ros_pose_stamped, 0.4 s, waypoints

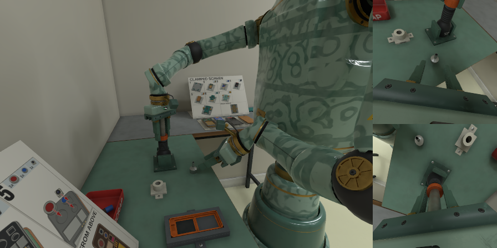R 474 -67 118, 0 0 -100, 64 77 0, 37. L 326 20 52, 68 -36 -64, -46 -89 0, 46. Base. Camera 400 539 374, -2 -94 -33, -100 3 -2
right_pose: {position: {x: 0.4742, y: -0.0675, z: 0.1183}, orientation: {x: -0.343, y: -0.939, z: 0.000, w: 0.001}}
right_gripper: {position: 0.0371}
left_pose: {position: {x: 0.3257, y: 0.0195, z: 0.0521}, orientation: {x: 0.879, y: -0.213, z: 0.414, w: 0.102}}
left_gripper: {position: 0.0462}
base: {forward: 0.0000, left: 0.0000, turn_left: 0.000}

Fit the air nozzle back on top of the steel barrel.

right_pose: {position: {x: 0.4744, y: -0.0675, z: 0.1181}, orientation: {x: -0.352, y: -0.936, z: 0.000, w: 0.001}}
right_gripper: {position: 0.0499}
left_pose: {position: {x: 0.3345, y: 0.0154, z: 0.0447}, orientation: {x: 0.879, y: -0.213, z: 0.414, w: 0.102}}
base: {forward: -0.0001, left: 0.0000, turn_left: 0.000}
